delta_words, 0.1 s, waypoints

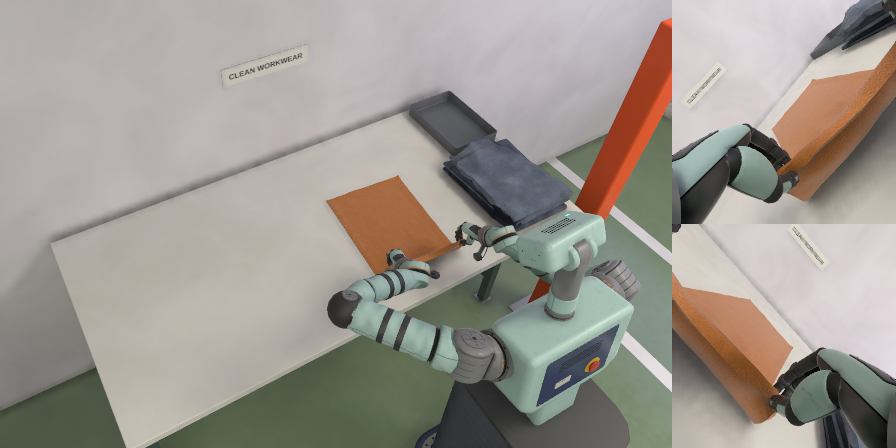R 442 1464 1233, -14 97 22, -50 -26 83, 0, tips 14 36 102, 18 49 105, 4 48 104. L 220 1465 1123, -8 97 25, 32 26 -91, 2, tips 14 -36 102, 17 -50 104, 4 -50 104. Base. Camera 1554, 2 75 66, 100 -3 0

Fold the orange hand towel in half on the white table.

R left 13 up 33 away 36 tipaway 0 close 1t501510495i499489495m500496498 L left 12 up 33 away 35 tipaway 0 close 2t501490496i500510497m499505498 B500500500
